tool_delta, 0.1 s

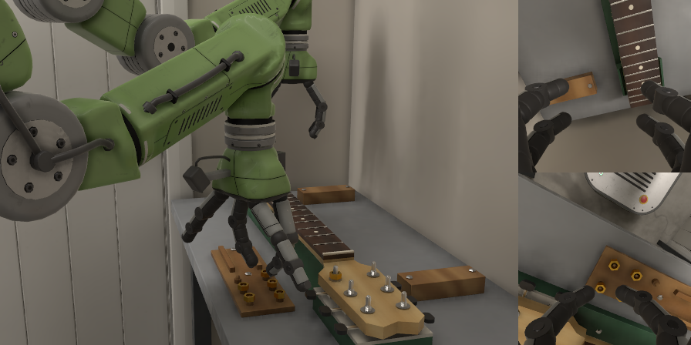R -10 294 706, 0 100 0, -68 0 73, 126, tips 18 -104 128, 18 103 128, -18 18 146, -18 -18 147. L 62 207 1162, 0 100 0, -100 0 3, 66, tips 19 41 146, 18 -41 146, -18 -41 146, -18 41 146. Base. Camera 1222, 0 24 97, 100 0 0

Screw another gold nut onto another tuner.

R508508512500500478500t500500500i500500501m500500500r500500500 L500500500500500500501t500500500i500499500m500499500r500501500 B500500500
